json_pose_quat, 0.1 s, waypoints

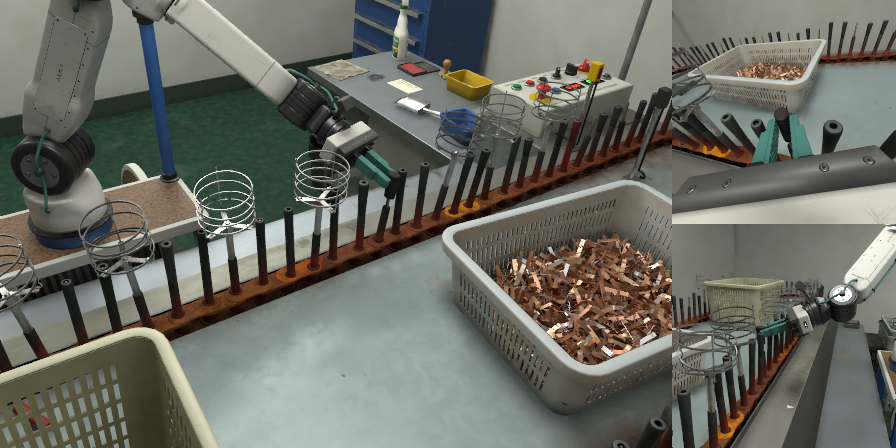R 749 466 317, 88 31 -37, 35 -94 5, 17. Camera 1458 -124 869, -67 45 -59, 54 84 3
{"arm": {"position": [0.749, 0.466, 0.317], "rotation": [0.079, -0.811, -0.161, -0.557], "gripper": 0.017}}

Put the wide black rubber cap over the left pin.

{"arm": {"position": [0.748, 0.465, 0.308], "rotation": [0.079, -0.809, -0.154, -0.562], "gripper": 0.014}}
